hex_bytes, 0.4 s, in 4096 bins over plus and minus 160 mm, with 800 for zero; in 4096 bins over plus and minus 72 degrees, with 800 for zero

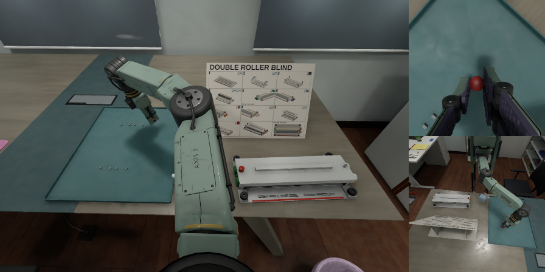R -224 530 649, 21 96 19, 65 1 -76, 16. Base. Head 2 45. Camera 1346, 0 70 71, 100 0 0

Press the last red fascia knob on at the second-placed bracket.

AB1BE96DF7DF7F1881FFF800800800800800
